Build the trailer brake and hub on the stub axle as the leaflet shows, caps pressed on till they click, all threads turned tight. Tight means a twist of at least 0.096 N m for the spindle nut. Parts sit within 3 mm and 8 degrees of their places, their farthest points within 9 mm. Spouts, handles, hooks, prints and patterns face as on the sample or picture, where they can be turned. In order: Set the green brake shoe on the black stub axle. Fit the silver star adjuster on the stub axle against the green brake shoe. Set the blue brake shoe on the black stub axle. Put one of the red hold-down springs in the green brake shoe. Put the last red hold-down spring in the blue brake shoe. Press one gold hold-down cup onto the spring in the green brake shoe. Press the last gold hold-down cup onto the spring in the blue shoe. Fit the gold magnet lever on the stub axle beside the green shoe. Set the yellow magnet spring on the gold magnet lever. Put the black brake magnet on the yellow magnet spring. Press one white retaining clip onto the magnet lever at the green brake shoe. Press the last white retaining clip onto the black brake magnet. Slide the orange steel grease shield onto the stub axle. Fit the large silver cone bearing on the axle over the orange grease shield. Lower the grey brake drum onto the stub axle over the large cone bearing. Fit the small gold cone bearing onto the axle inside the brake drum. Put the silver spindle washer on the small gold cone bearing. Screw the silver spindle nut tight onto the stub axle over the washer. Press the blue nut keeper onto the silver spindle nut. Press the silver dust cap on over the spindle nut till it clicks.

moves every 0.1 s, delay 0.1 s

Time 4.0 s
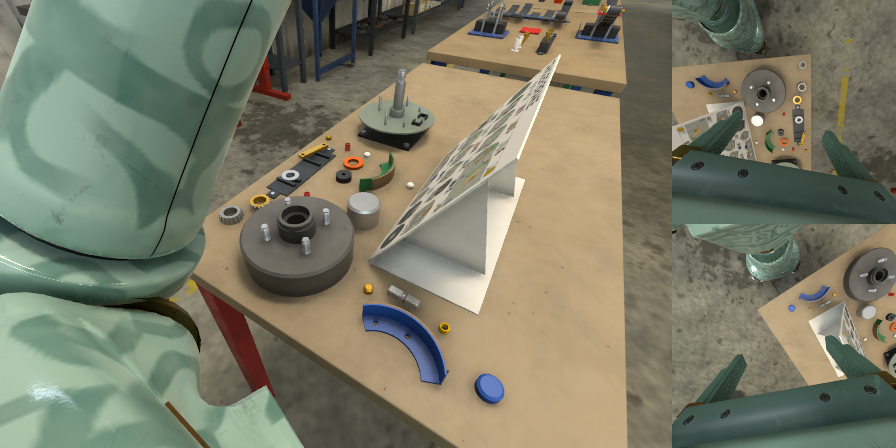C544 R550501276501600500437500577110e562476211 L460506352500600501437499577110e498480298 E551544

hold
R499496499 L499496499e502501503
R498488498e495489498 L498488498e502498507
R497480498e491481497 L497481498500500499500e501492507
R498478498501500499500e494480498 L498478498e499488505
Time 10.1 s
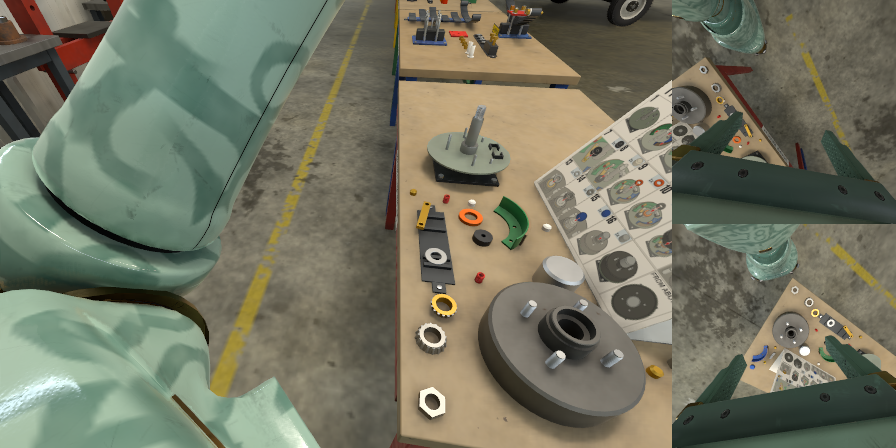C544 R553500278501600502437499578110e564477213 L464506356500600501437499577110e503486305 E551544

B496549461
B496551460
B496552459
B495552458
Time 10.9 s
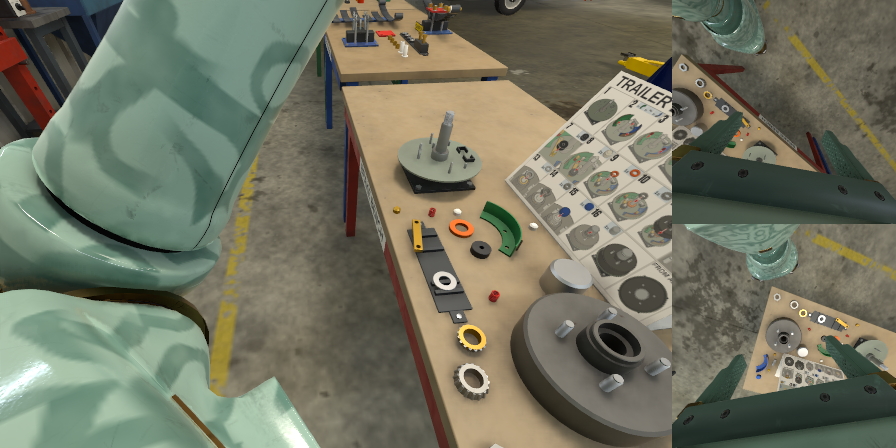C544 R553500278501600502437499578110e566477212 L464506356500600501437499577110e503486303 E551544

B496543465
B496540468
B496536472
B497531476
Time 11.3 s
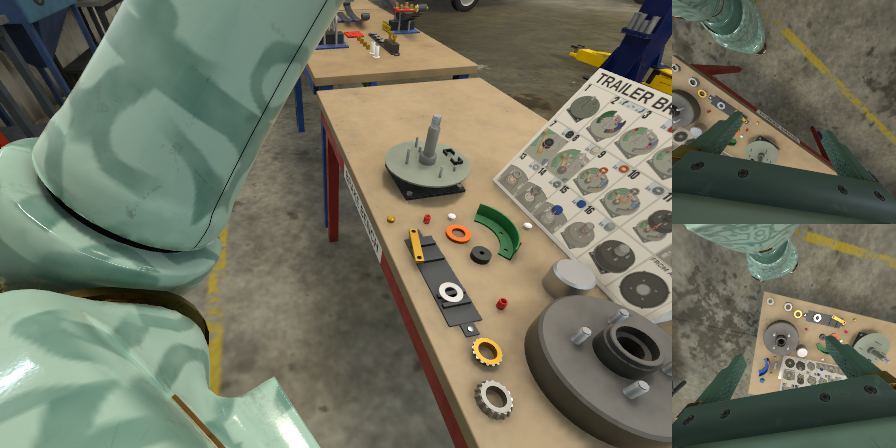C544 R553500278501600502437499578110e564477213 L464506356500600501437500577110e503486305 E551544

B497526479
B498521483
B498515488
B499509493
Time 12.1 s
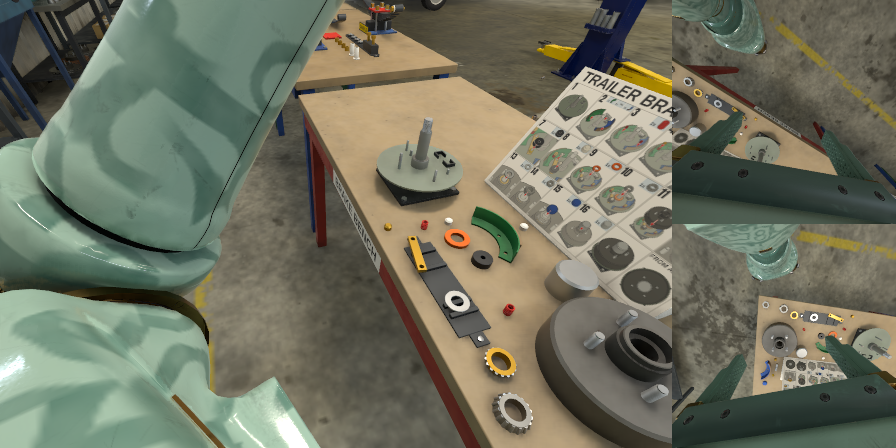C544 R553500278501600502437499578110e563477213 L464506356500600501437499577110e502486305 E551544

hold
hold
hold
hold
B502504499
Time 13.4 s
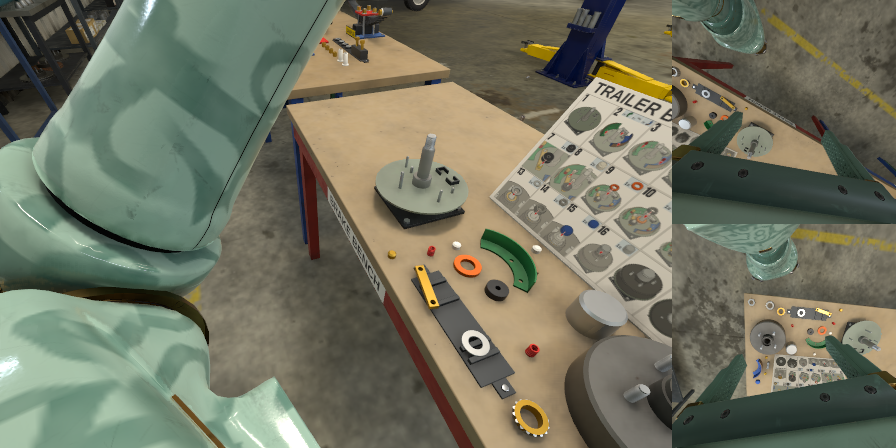C544 R553500278501600502437499578110e564477213 L464506356500600501437499577110e503486305 E551544

B524557482
B526560481
B527562481
B527563480
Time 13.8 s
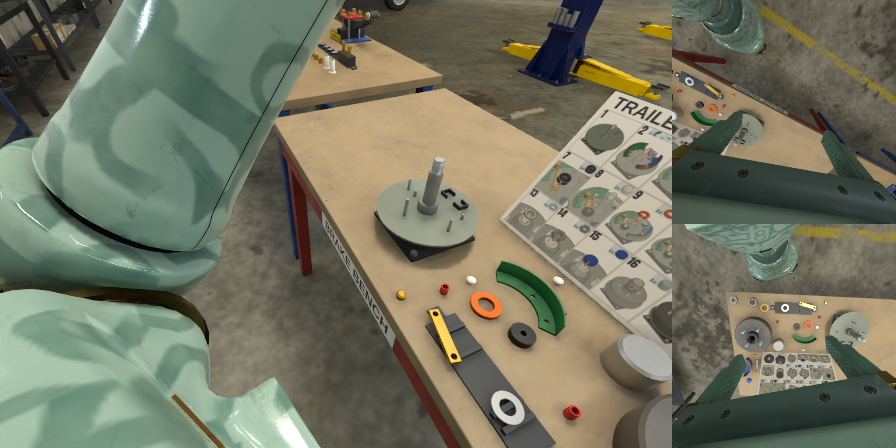C544 R553500278501600502437499578110e564477213 L464506356500600501437499577110e503486305 E551544

B527562480
B526561480
B525559481
B524557482
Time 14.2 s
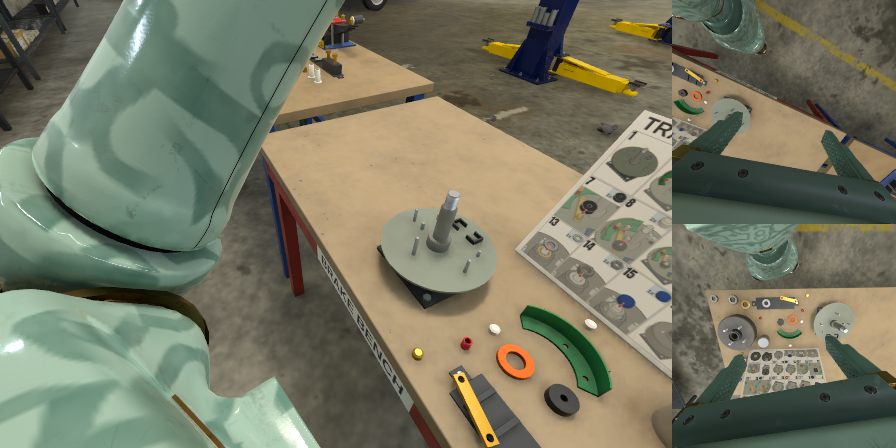C544 R553500278501600502437499578110e564477213 L464506356500600501437500577110e503486305 E551544

B523553483
B521549484
B519543486
B516537488
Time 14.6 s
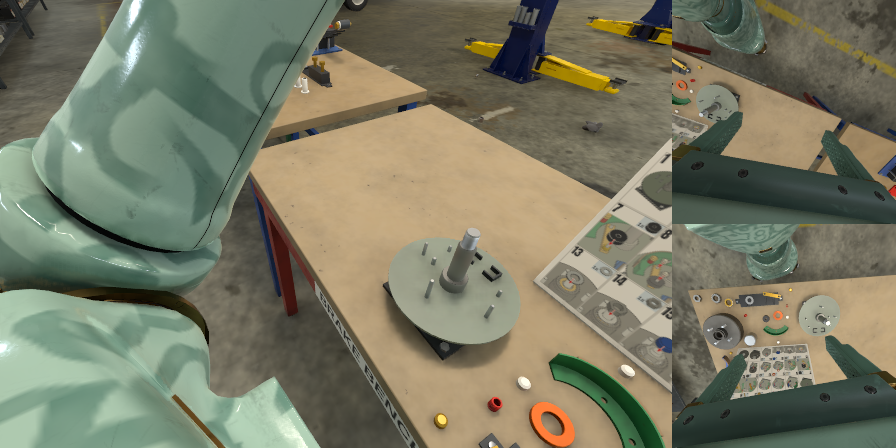C544 R553500278501600501437500578110e564477213 L464506356500600501437500577110e503486304 E551544

B513531491
B510525493
B507518494
B504510496
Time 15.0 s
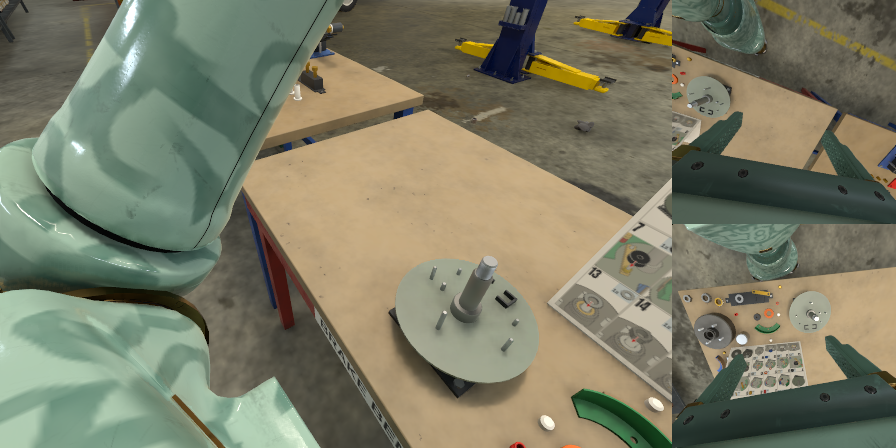C544 R553500278501600501437500578110e564477212 L464506356500600501437500577110e503486303 E551544

hold
hold
hold
hold
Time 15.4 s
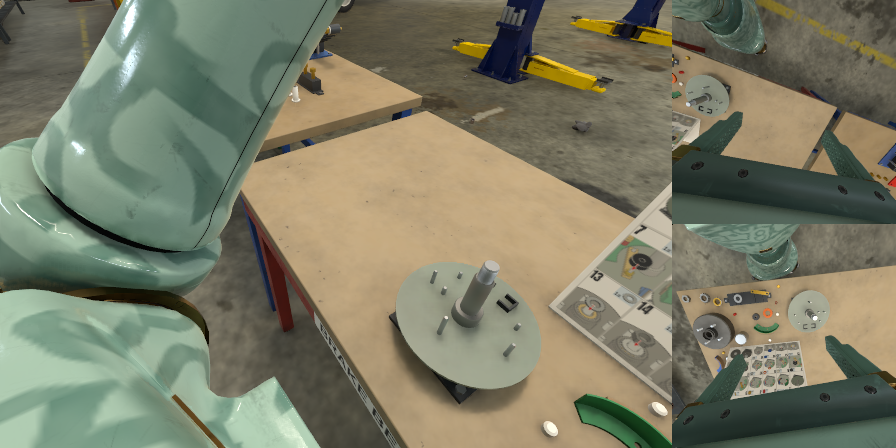C544 R553500278501600502437499578110e564477213 L464506356500600501437499577110e503486305 E551544

hold
hold
hold
E495500
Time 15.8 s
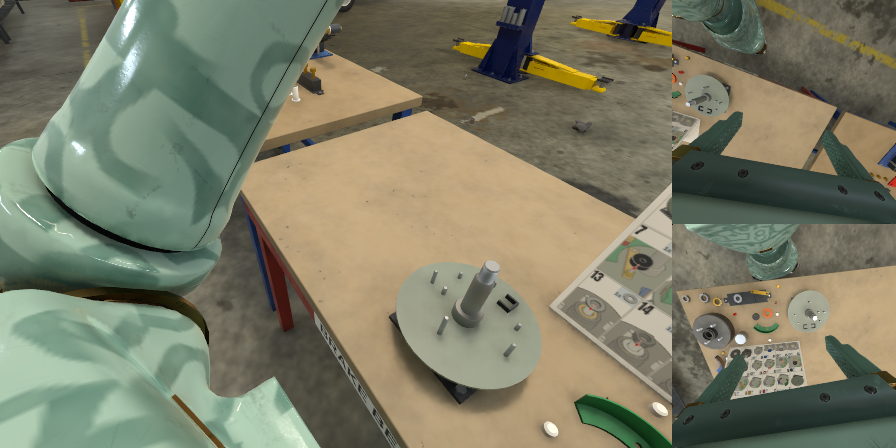C544 R553500278501600502437499578110e564477213 L464506356500600501437499577110e503486305 E551544

E477499
E447499
E414498
E385497
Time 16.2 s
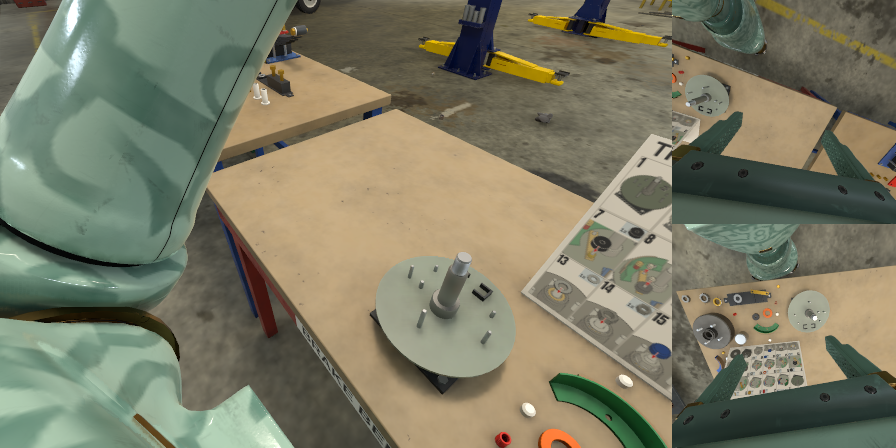C544 R542500288501600502424499565110e565477226 L440506347500600501423499564110e488486304 E540543

E365497
E358497
E364497
E383497
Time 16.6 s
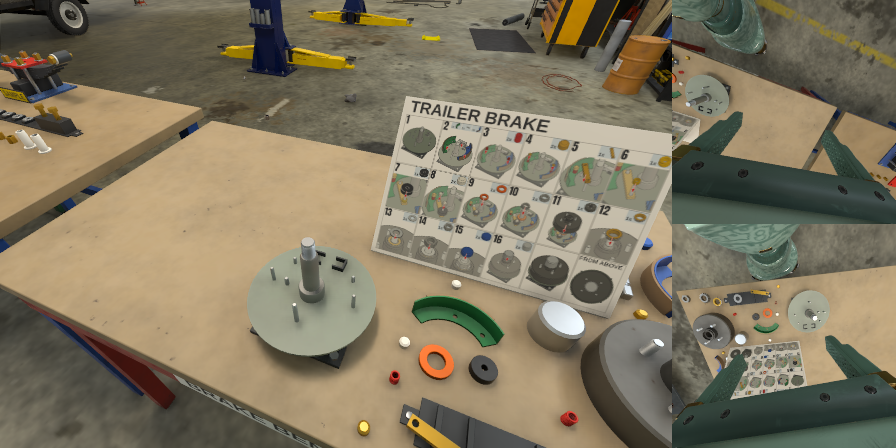C543 R506501302500600502402499518110e557478259 L388507302500600501402499517110e450487289 E510543

E412498
E448499
hold
hold
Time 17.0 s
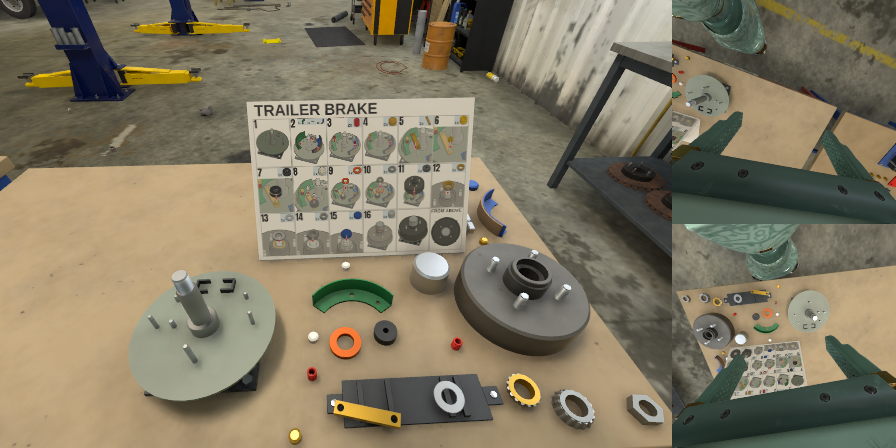C543 R478501300499600502402499480110e540478279 L368507256499600501402499480110e431487267 E489542

hold
hold
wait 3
L500500498
L498500494499498501500
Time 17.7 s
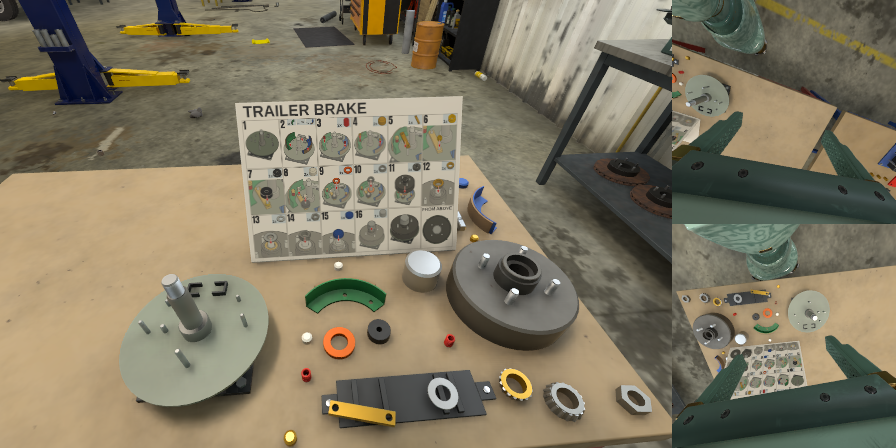C543 R477501299499600502402499479110e540478279 L367507255499600501402499479110e430487267 E488542

L497500489497496501500
L495500485496494501500
L494500479494492502500
L494500474492490503500e487512508
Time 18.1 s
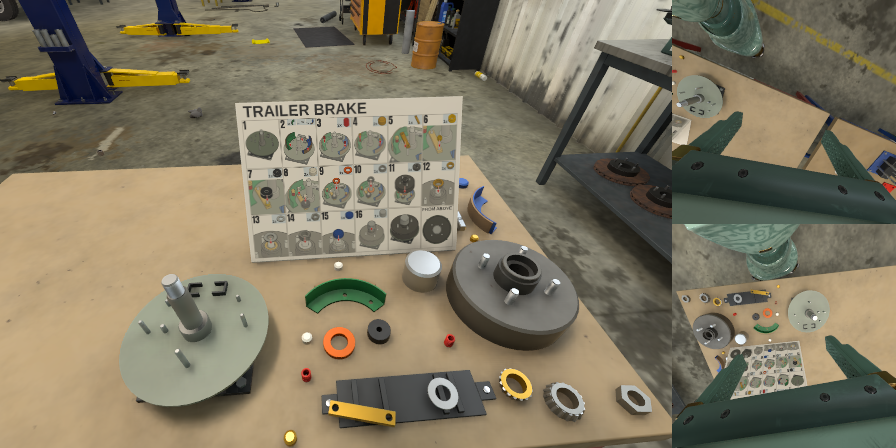C543 R477501299499600502402499479110e540478279 L365507248497600494405496470110e427489268 E488542

L496498470491488504500e485514509
L497496467489486505500e483516509
L500493463487485505500e481518509
L505490462486483506500e480521509
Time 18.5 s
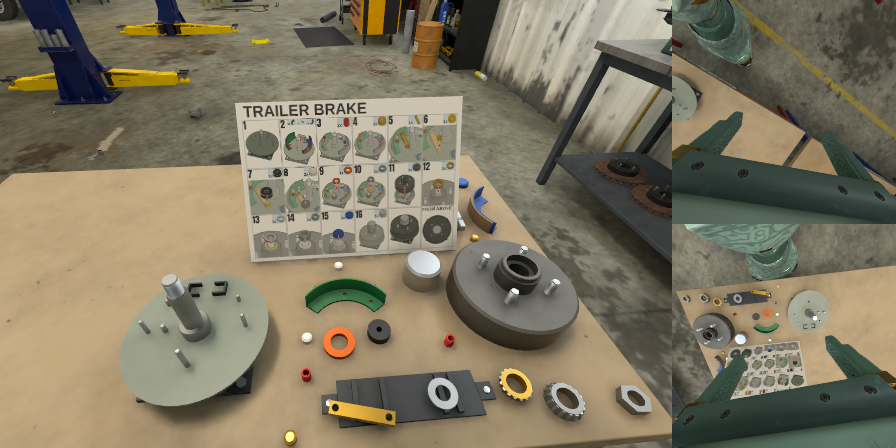C543 R477501299499600502402499479110e540478279 L364505234493597477413483453110e420496272 E488542

L510486462484482507500e480524509
L516482465481481508500e478527508
L523478469479480509500e477530508
L529474475478480511500e476532506
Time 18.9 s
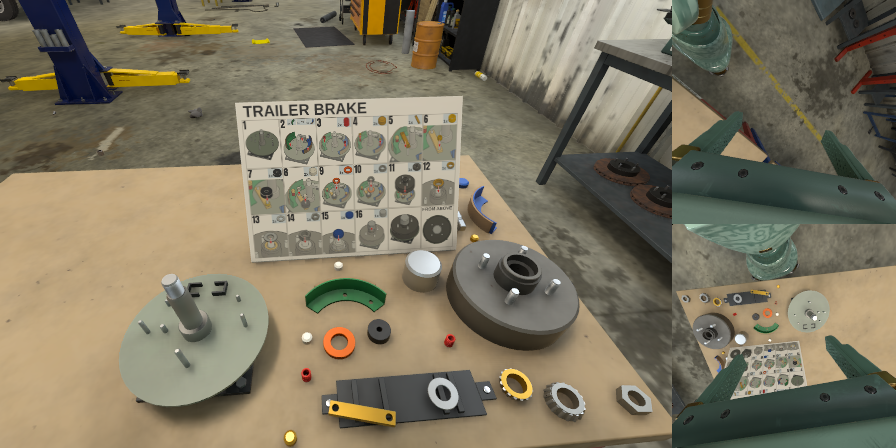C543 R477501299499600502402499479110e540478278 L371498218492586449433458438110e410507275 E488542

L536471483477479512500e476534504
L542471493475479513500e475536502
L547472505473479514500e475538499
L551476517471480515500e476540497
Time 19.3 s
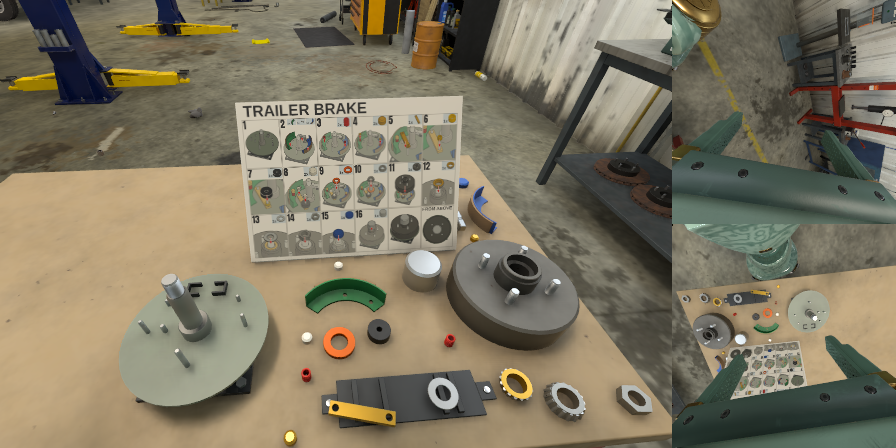C543 R477501299499600502402499479110e540477278 L386486215496564423461428442110e402518276 E488542

Re500502503 L554482529470481516500e476541493
L555491540470481516500e477541490
L556501548470482515500e479539487
L560512553472482511500e481534485
